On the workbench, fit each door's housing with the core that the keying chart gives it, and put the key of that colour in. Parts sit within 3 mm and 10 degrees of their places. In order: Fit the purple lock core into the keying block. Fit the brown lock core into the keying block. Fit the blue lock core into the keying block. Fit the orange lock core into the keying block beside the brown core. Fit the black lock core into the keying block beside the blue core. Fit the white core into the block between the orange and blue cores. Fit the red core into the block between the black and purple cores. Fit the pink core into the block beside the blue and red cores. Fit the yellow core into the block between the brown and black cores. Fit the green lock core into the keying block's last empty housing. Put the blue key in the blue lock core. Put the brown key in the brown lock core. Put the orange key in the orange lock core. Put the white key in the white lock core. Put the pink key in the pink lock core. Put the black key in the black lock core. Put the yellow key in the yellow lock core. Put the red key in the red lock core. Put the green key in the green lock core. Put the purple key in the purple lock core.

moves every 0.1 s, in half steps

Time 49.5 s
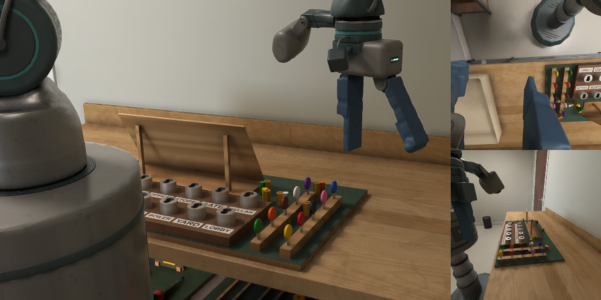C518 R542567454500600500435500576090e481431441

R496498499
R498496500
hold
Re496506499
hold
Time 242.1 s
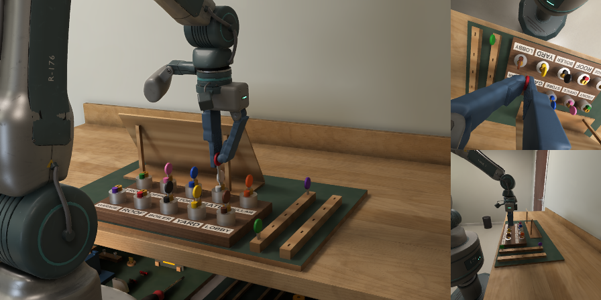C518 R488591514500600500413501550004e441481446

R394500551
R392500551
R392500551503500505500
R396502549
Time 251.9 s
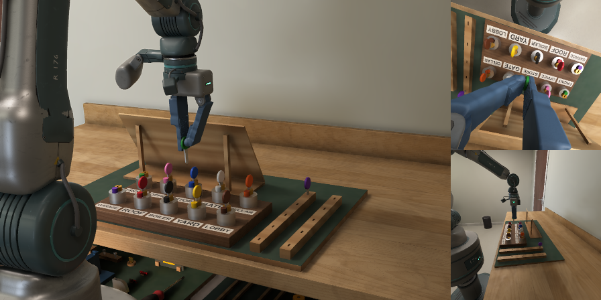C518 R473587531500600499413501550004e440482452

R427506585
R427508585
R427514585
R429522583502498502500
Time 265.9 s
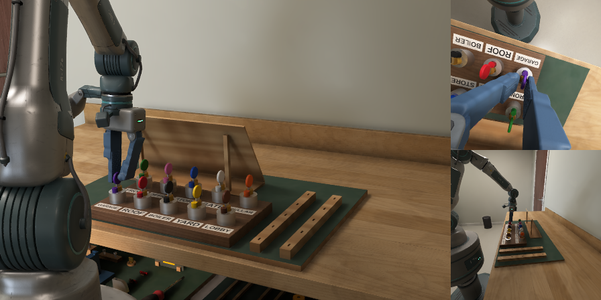C518 R436606540492599488413498550014e434487470

R501420496
R503404496
R505398495502500498500
R509402493503500496500
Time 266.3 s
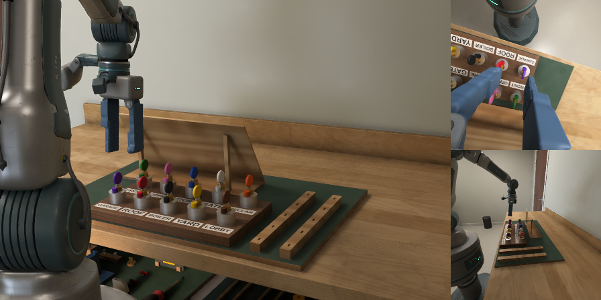C518 R436588540492599489413498550050e433484461

R515410492505500497500
R524432490507500495500
R535460484512500492500
R537484484512500490500
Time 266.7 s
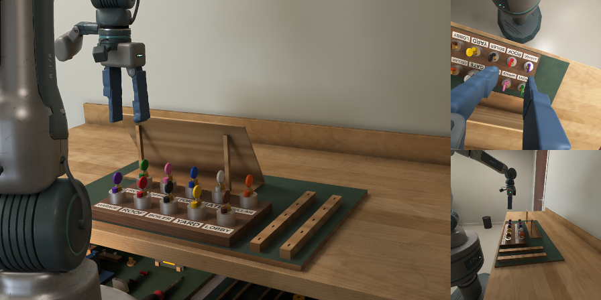C518 R441574538496600495413499550050e433481451

R531500485510500491500
R520506491507500495500
R509502493
hold
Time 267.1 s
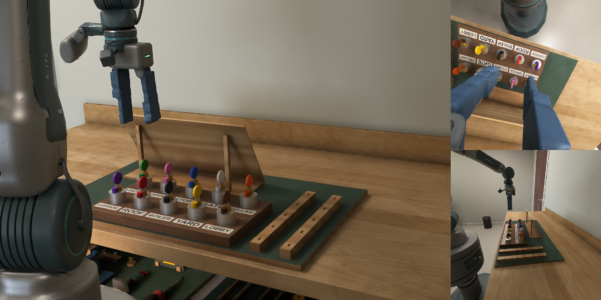C518 R446574536500600500413500550050e433480447

hold
hold
hold
hold
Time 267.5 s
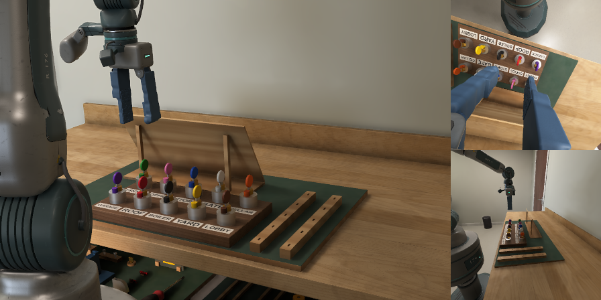C518 R446574536500600500413500550050e433480447

hold
hold
hold
hold
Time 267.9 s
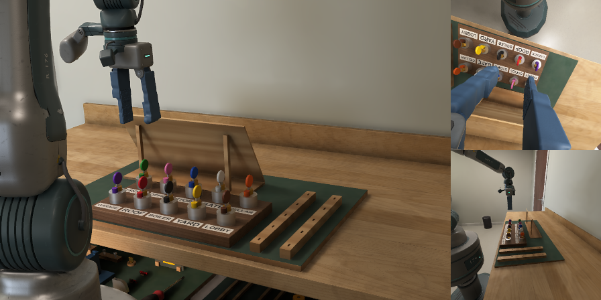C518 R446574536500600500413500550050e433480447

done
